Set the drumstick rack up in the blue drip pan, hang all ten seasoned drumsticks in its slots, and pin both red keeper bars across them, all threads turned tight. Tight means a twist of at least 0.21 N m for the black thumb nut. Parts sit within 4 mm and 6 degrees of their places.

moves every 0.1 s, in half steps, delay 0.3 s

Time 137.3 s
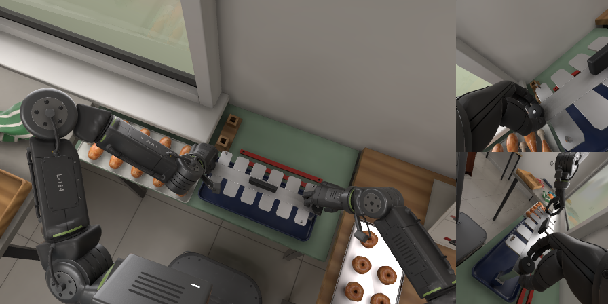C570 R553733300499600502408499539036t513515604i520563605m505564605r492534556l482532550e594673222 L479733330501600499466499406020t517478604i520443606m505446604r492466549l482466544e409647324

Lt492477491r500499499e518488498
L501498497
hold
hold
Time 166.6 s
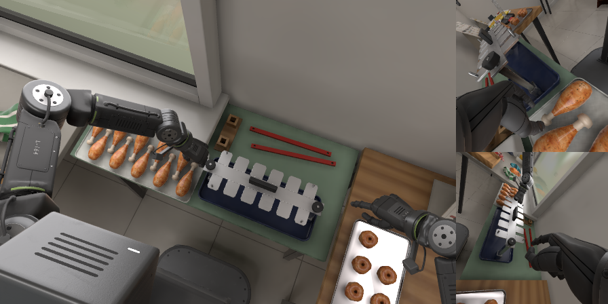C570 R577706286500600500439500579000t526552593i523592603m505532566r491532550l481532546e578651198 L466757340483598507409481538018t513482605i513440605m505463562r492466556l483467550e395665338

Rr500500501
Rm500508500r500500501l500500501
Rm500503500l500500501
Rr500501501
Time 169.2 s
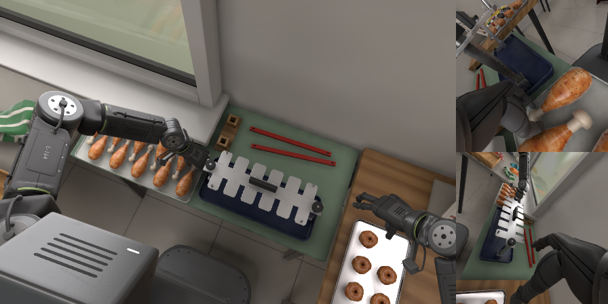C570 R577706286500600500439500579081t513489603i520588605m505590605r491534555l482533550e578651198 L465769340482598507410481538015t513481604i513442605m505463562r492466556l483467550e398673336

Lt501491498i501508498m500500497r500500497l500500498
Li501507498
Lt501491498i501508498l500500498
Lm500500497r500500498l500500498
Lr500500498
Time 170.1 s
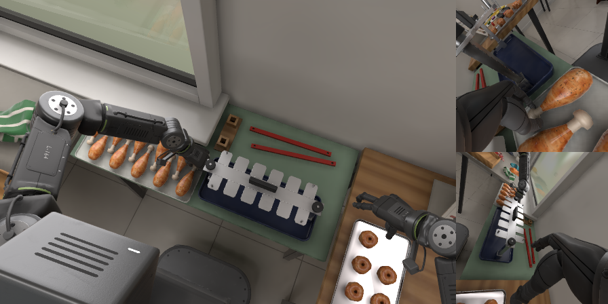C570 R577706286500600500439500579081t513489603i520588605m505590605r491534555l482533550e578651198 L465769340482598507410480538010t513477605i513446605m505463557r492467551l482467546e398673336

L497496499499500498500
L496476499496500489500e477490499
L495450497493500479500m500500499r499499499l500499499
L490422489489500472500
L484406478488500470500
L478398459490500478500
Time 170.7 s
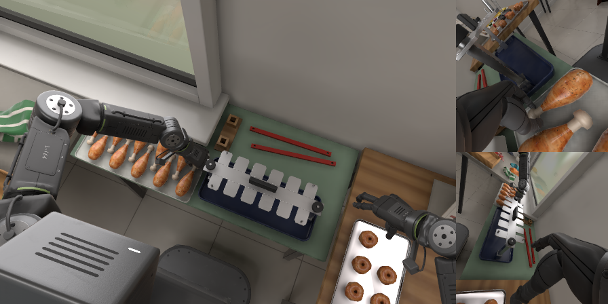C570 R577706286499600500439500579081t513489603i520588605m505590605r491534555l482533550e578651198 L465767340485599506409484538010t513477605i513446605m505463555r492466549l482466545e397673336

L473396444e431442489
L473396431e440432491
L475396426e448430490
L491402417
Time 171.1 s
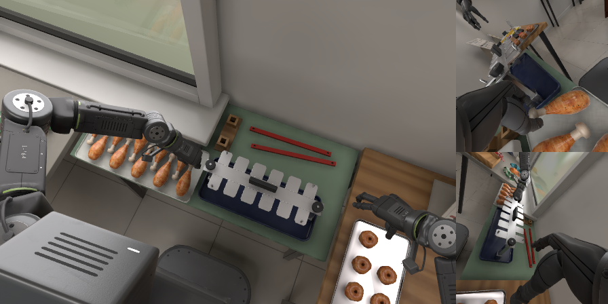C570 R577706286499600500439500579081t513489603i520588605m505590605r491534555l482533550e578651198 L464754337498600501408498539010t513476605i513446605m505463554r491465549l482465544e384668334

L509410408
L541438402
L571468404
L600492414
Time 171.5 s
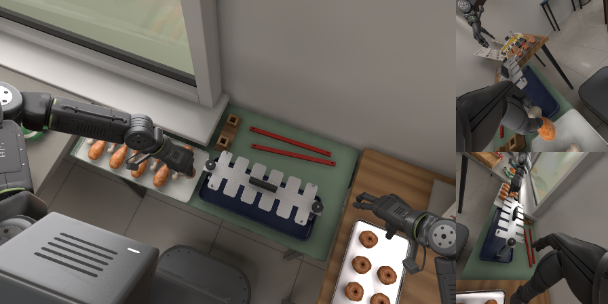C570 R577706286499600500439500579081t513489603i520588605m505590605r491534555l482533550e578651198 L460735323500600501408500539009t513476605i513446605m505463554r491465549l482465544e375657333

L616500425
L625502437
L626502443
L628504447e639536504
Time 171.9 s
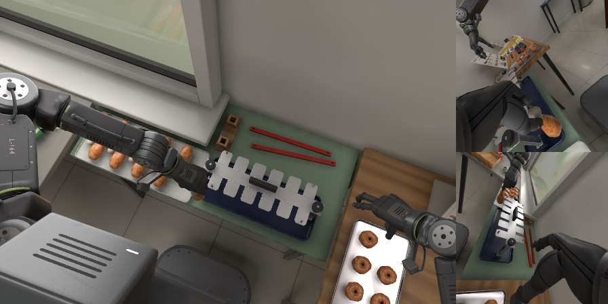C570 R577705286500600500439500579081t513489603i520588605m505590605r491534555l482533550e578651198 L470730310500600501408499539009t513476605i513446605m505463554r491465549l482465544e384656336

L628504447t499493498e639530494
L630504448e638526483
L630502448e634528472
L630502448e631524463
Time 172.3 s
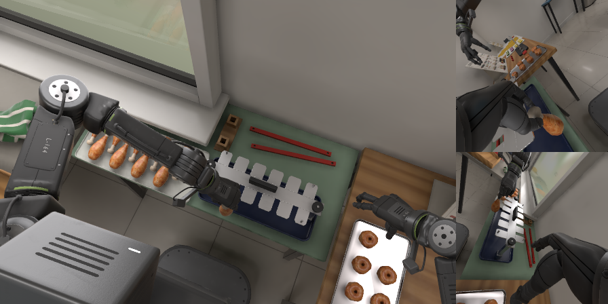C570 R577706286500600500439500579081t513489603i520588605m505590605r491534555l482533550e578651198 L494731299499600500408499539009t513476605i513446605m505463554r491465549l482465544e406663340

L626502449e628522453
L618502454e613514452
L601502460e593522450
L569500473e559520463
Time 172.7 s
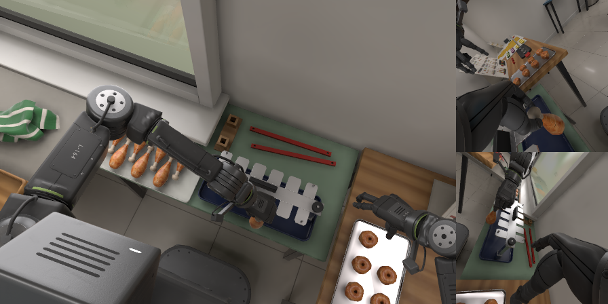C570 R577706286500600500439500579081t513489603i520588605m505590605r491534555l482533550e578651198 L513732292499600500408499539009t512476604i513446605m505463554r491465549l482465544e429667336

hold
hold
hold
hold
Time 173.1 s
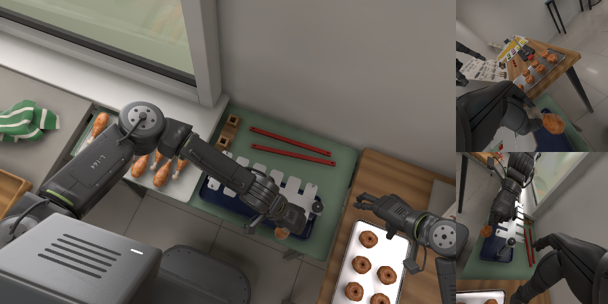C570 R577706286500600500439500579081t513489603i520588605m505590605r491534555l482533550e578651198 L532732285499600500408499539009t512476604i513446605m505463554r491465549l482465544e445670328

hold
Lt502492498
hold
hold
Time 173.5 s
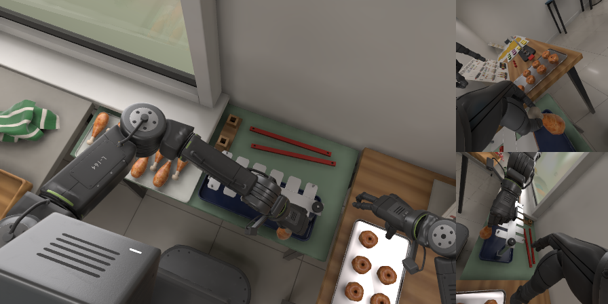C570 R577705286500600500439500579081t513489603i520588605m505590605r491534555l482533550e578651198 L532732285500600500408500539009t512476604i513446605m505463554r491465549l482465544e447670327

hold
hold
hold
hold
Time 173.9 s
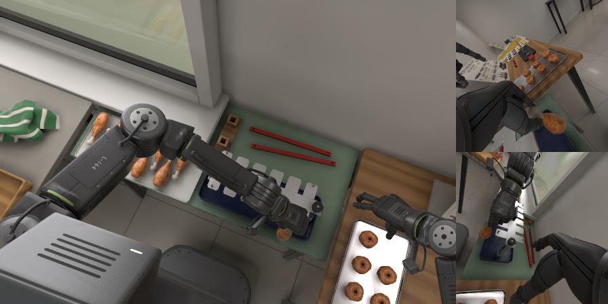C570 R577706286500600500439500579081t513489603i520588605m505590605r491534555l482533550e578651198 L533732285500600500408500539009t513476604i513446605m505463554r491465549l482465544e447671327

hold
hold
L502502512e497514497
L509504527e494526494
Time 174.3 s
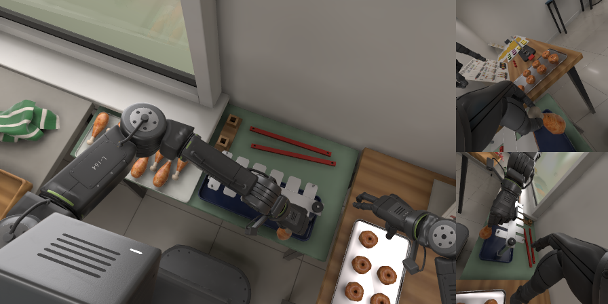C570 R577706286500600500439500579081t513489603i520588605m505590605r491534555l482533550e578651198 L532732285500600500408500539009t513476604i513446605m505463554r491465549l482465544e447671327

L513504540e491532492
L515502544e492534490
L515500544e494536487
L514498542e497532486
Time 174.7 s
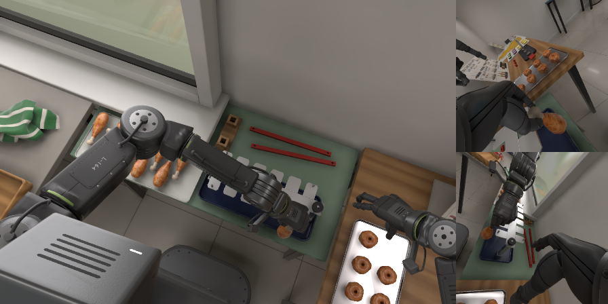C570 R577706286500600500439500579081t513489603i520588605m505590605r491534555l482533550e578651198 L534733287500600500408500539009t513476604i513446605m505463554r491465549l482465544e446672327

L513500540e501522489
L513504534500498500500
hold
L503500508
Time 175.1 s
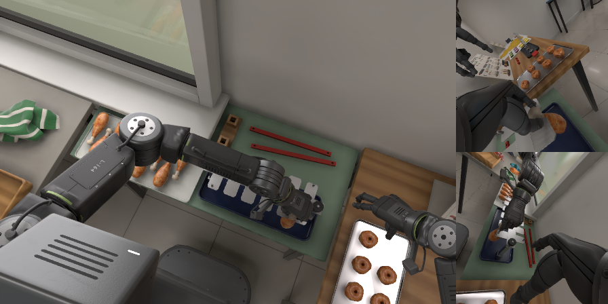C570 R577705286500600500439500579081t513489603i520588605m505590605r491534555l482533550e578651198 L536733294500600500408500539010t513477605i513447605m505463554r491465549l482465544e445678326

L498498501
Lt499492498
hold
hold
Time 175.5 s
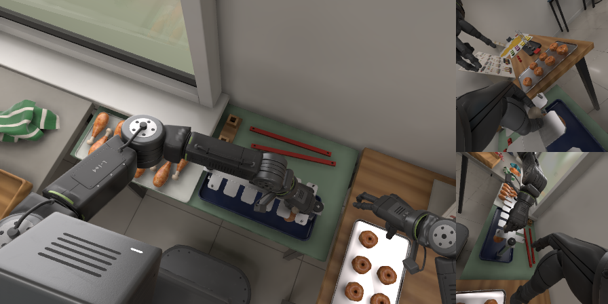C570 R577706286500600500439500579081t513489603i520588605m505590605r491534555l482533550e578651198 L538733298500600500408500538010t513477604i513447605m505463554r491465549l482465544e445679325

hold
hold
Lt501496499i501504499
Lt500499500i500501500
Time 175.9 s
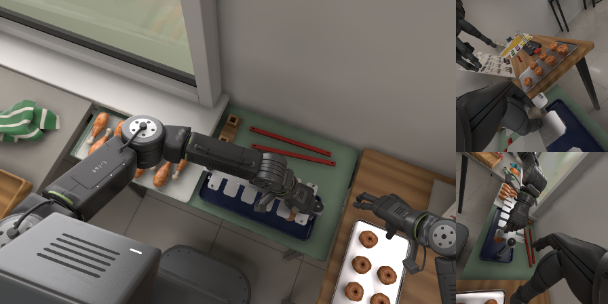C570 R577706286500600500439500579081t513489603i520588605m505590605r491534555l482533550e578651198 L538733298500600500408500538009t512477604i513447605m505463554r491465549l482465544e445679325

Lt500501500i500499500
Lt500501500i500498500
Lt500502500i500498500
Lt500502500i500497500
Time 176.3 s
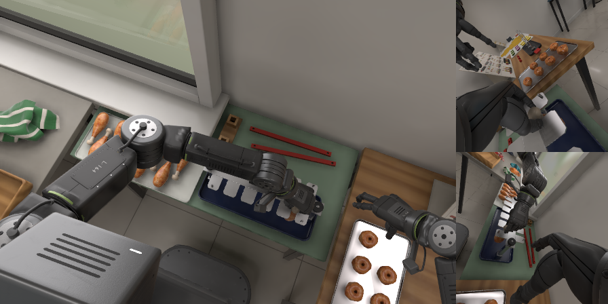C570 R577706286500600500439500579081t513489603i520588605m505590605r491534555l482533550e578651198 L538733298500600500408500538010t512477604i513446605m505463554r491465549l482465544e445679325

Lt501504500i500495500m500500503r500500502l500501502
Lt501503500m500500505r500501504l500501503
Lm500500505
Lm500500505r500500503l500500503
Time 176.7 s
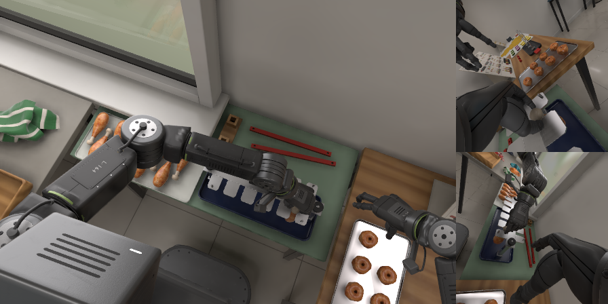C570 R577706286500600500439500579081t513489603i520588605m505590605r491534555l482533550e578651198 L538733298500600500408500538015t512480605i513443605m505463554r491465549l482465544e445679325

L496484499r500500502l500500501
L494454500l500500501
L475434508m500500501r500500502l500500501
L439442520501500502500t500499500
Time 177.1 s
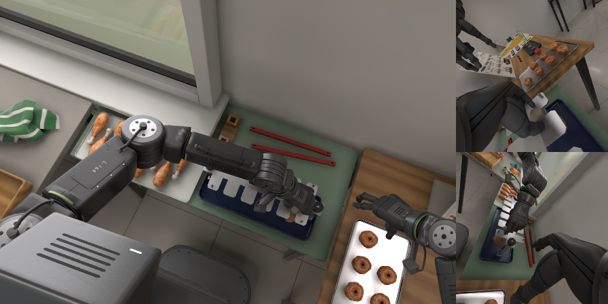C570 R577706286500600500439500579081t513489603i520588605m505590605r491534555l482533550e578651198 L538733298500600500408500538019t513482605i513439605m505463561r491466553l482466548e445679325

L404462534501500504500r500500501
L380482544502502506500l501500501e396482548
L369492550502502506500r500501501e386482542
L365498549503502508500
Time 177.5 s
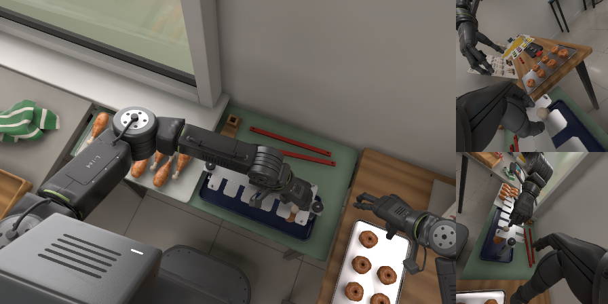C570 R577706286499600500439499579081t513489603i520588605m505590605r491534555l482533550e578651198 L533725300500600500408500538018t513482605i513439605m505463562r491466555l481466549e442676328

L367500549l500501501
L367500549501500508500
L367500551501500508500
L365500551
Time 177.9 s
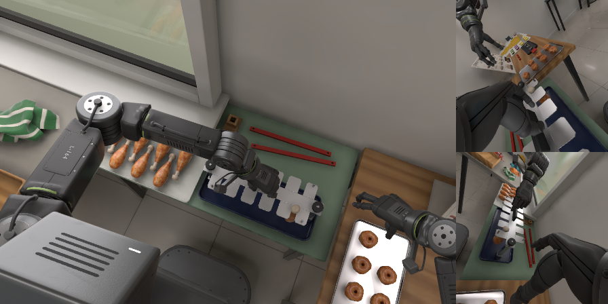C570 R577706286499600500439500579081t513489603i520588605m505590605r491534555l482533550e578651198 L512723308497600502408497538018t513482605i513439605m505463562r491466556l482466550e423673336

L365500551503502508500e375474491
L365500549e376472482
L367508549503502508500e384472475
L370524548503500508500
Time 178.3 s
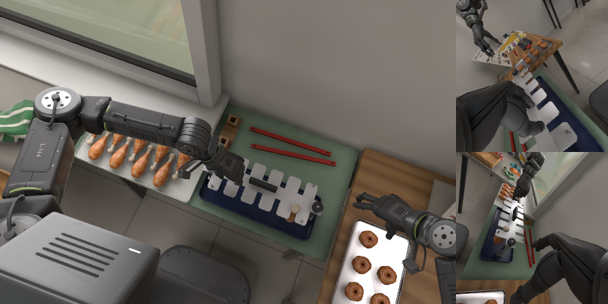C570 R577706286499600500439500579081t513489603i520588605m505590605r491534555l482533550e578651198 L490723317494600503408494538018t513482605i513439605m505463562r491467556l482467550e402671337

L384550543501500510500
L401582533502500512500
L422606526504502511500
L437622521506502511500
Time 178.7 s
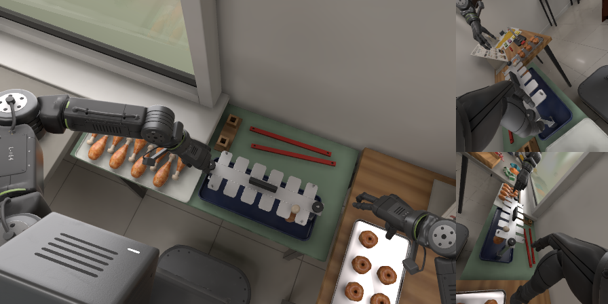C570 R577706286499600500439500579081t513489603i520588605m505590605r491534555l482533550e578651198 L469725325491599505408490539018t513482605i513439605m505463562r491467556l482467550e381666334

L448624515505502509500
L460614511
L470590506501500504500e511528494
L482554504
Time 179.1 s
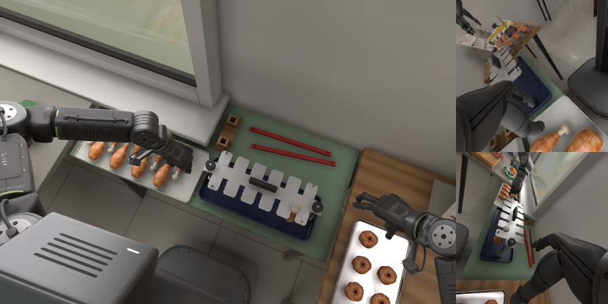C570 R577706286500600500439500579081t513489603i520588605m505590605r491534555l482533550e578651198 L456743330485599506409484539018t513482605i513439605m505463562r491467556l482467550e373670329

hold
hold
L499500498
hold
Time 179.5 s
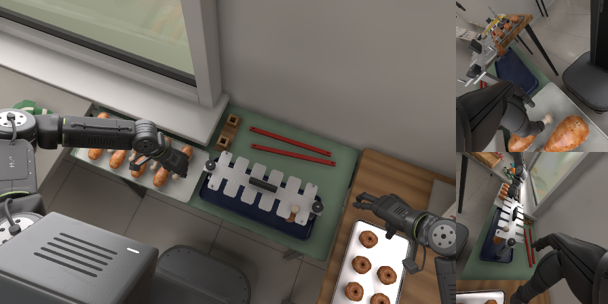C570 R577705286500600500439500579081t513489603i520588605m505590605r491534555l482533550e578651198 L451756331483598507410482539018t513482605i513439605m505463562r491467556l482467550e374675327

hold
hold
hold
hold
L500498500
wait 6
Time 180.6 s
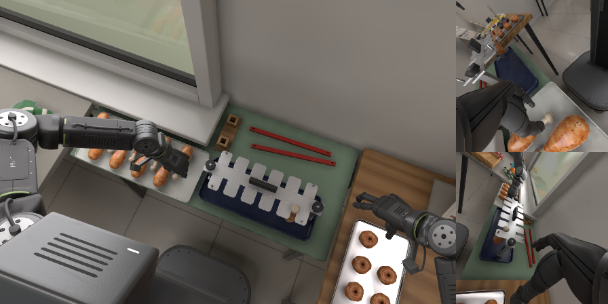C570 R577706286500600500439500579081t513489603i520588605m505590605r491534555l482533550e578651198 L451757331483598507410481539018t513482605i513439605m505463562r491467556l482467550e374676327

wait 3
L497520497502500499500
L497540497
L497552497
L497550497
L497542499
L497536499
L497524499503498501500
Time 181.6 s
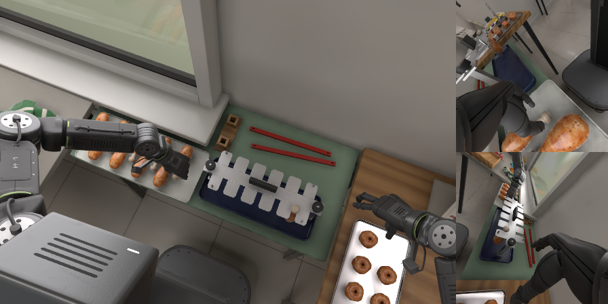C570 R577706286500600500439500579081t513489603i520588605m505590605r491534555l482533550e578651198 L451762331483598508410481539018t513482605i513439605m505463562r491467556l482467550e375678327

hold
hold
L497502499500500500500
hold
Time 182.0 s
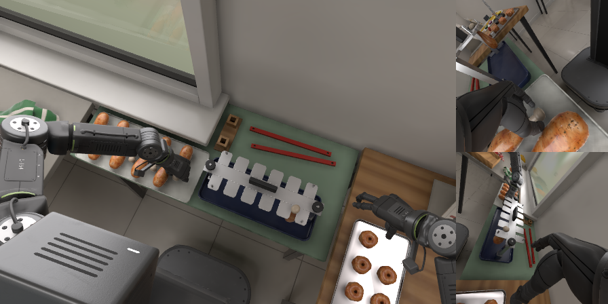C570 R577706286500600500439500579081t513489603i520588605m505590605r491534555l482533550e578651198 L451769331483598508410481539018t513482605i513439605m505463562r491467556l482467550e377681326

Li499499500
hold
hold
Lt500495500i500504500
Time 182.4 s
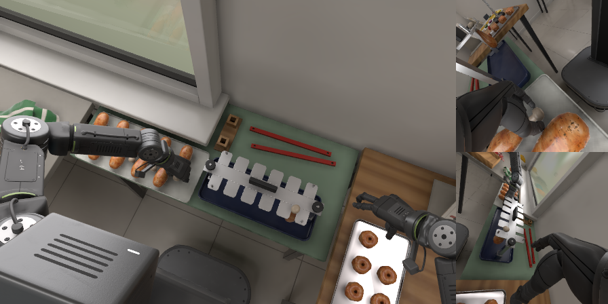C570 R577706286500600500439500579081t513489603i520588605m505590605r491534555l482533550e578651198 L451769331483598508410481538017t513482605i513440605m505463562r491467556l482467550e378681326

hold
Lt500495500i500504500
Lt500495500i500504500
Lt500501500i500502501
Lt500496499i501504499r500500499l501500499
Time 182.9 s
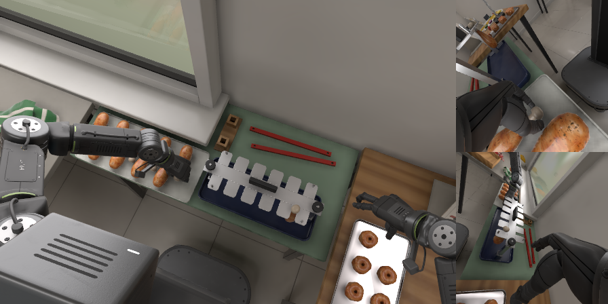C570 R577706286500600500439500579081t513489603i520588605m505590605r491534555l482533550e578651198 L451769331483598508410481538013t513479605i513443605m505463562r491467556l482467550e378681326

Lt500492498i501507498m500500497r500500497l501500498
Li501506498
Lt501492498l501500498
Lm500500497r500500497l500500498
Lt500495499i500504499
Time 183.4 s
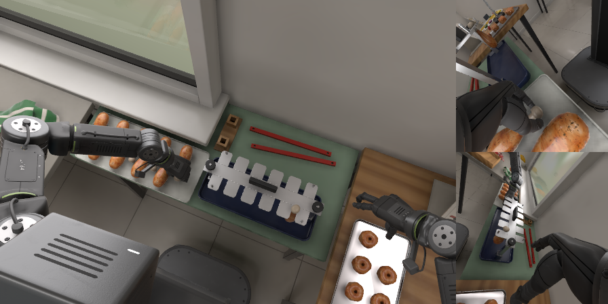C570 R577706286500600500439500579081t513489603i520588605m505590605r491534555l482533550e578651198 L451769331483598508410481538011t513477605i513445605m506463561r491467555l482467549e378682326

Lr500499498l500499499
Ll500499499
hold
hold
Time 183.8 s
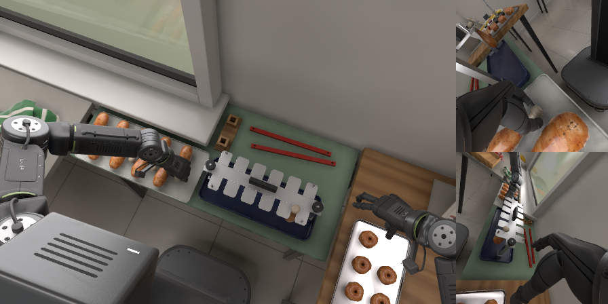C570 R577706286500600500439500579081t513489603i520588605m505590605r491534555l482533550e578651198 L451769331482598508410481538010t513476604i513445605m506463557r492467552l482467547e378681326

hold
L498474501496500489500
L497448503491500480500
L498420513487500473500
L504406524486500471500
L513400540490500478500
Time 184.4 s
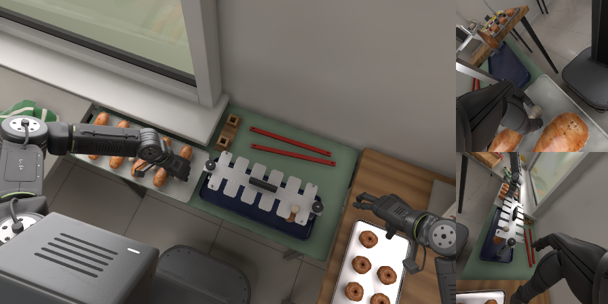C570 R577706286500600500439500579081t513489603i520588605m505590605r491534555l482533550e578651198 L451767331485599507409484539010t513476605i512445605m506463557r492466551l482466546e377681326

L522400554t501493499i501505499
L532400563i501506499m500500499r500499499e516466524
L541404564t501492498i501507498l500500499e529466530
L561412558i501508498m500500498r500499498e551472538
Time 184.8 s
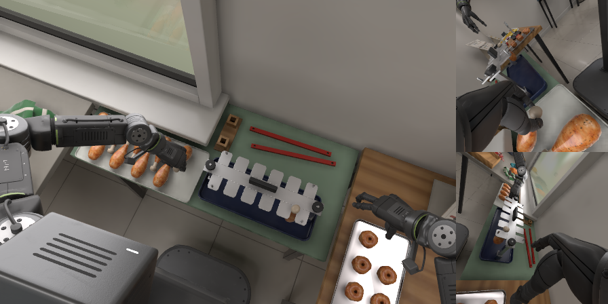C570 R577705286500600500439500579081t513489603i520588605m505590605r491534555l482533550e578651198 L452754335498600501408498539010t512476605i512445605m506463557r492466551l482466546e370676325

L584424550i501508498l500499499e571480542
L604438541500498500500
L618454532l500500499
L627472514
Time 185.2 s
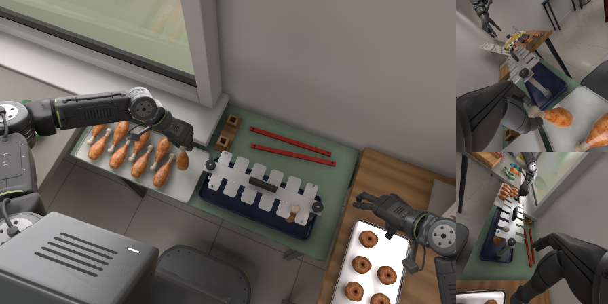C570 R577706286500600500439500579081t513489603i520588605m505590605r491534555l482533550e578651198 L459738345500600500408500539009t513475605i513445605m506463556r492465550l482466545e374671329

L632488496
L631498475e617506516
L628502459e614506508
L624504448e612504501
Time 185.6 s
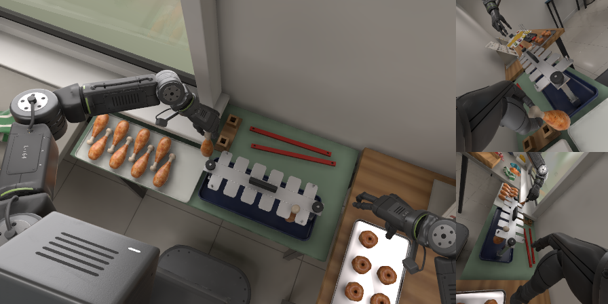C570 R577706286500600500439500579081t513489603i520588605m505590605r491534555l482533550e578651198 L478730351500600499408500539009t513476604i513445605m506463555r492465549l481466544e390670336

L623504444e614506494
L621504440
L621504440
L621504440
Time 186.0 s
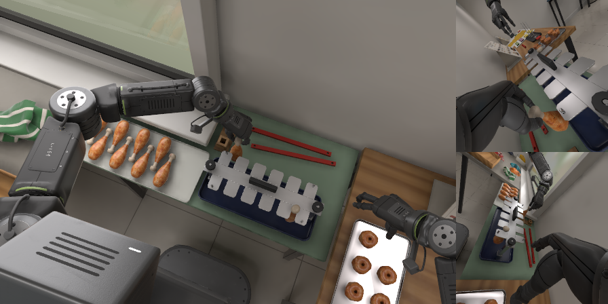C570 R577706286500600500439500579081t513489603i520588605m505590605r491534555l482533550e578651198 L500730346500600499408500539009t513476604i513445605m506463555r492465549l481466544e409671338

L621504440
L621504440e624504448
L619504439e625502437
L608504445e616500432
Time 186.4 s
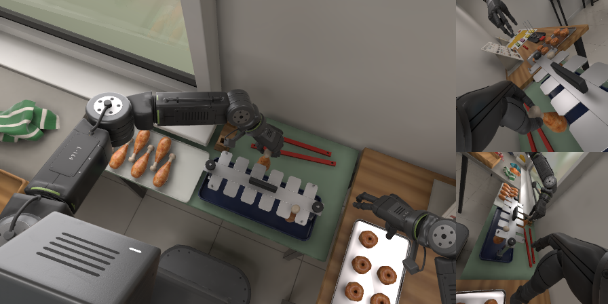C570 R577706286500600500439500579081t513489603i520588605m505590605r491534555l482533550e578651198 L523731336499600499408500539009t513476604i513445605m506463555r492465549l481466544e428672334

L592504452
L559502468
L528500482
hold
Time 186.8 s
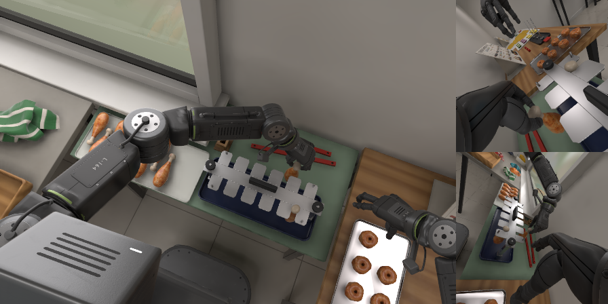C570 R577706286500600500439500579081t513489603i520588605m505590605r491534555l482533550e578651198 L540732328499600499408500539009t513476604i513445605m506463555r492465549l481466544e449673325

hold
L497498499
hold
hold
